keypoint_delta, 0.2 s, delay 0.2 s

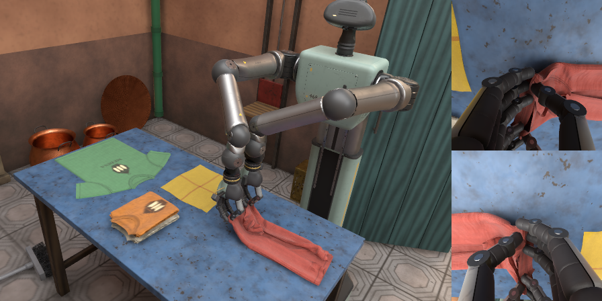R 63 834 1027, 1 100 -4, -82 3 57, 3, tips 0 -15 143, 23 -6 144, 0 6 147, -23 -1 145. L 136 836 1121, -2 100 -3, 82 0 -57, 1, tips 0 15 144, 23 2 145, 0 -3 147, -23 5 145. Base. Camera 1716, 3 48 87, 100 -6 0

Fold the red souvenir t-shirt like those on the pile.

R521476486499500498506500493t500506498i500500500m500493497r500498499 L524476486493500498500500493t500494498i500502499m500506497r500501500 B500500500
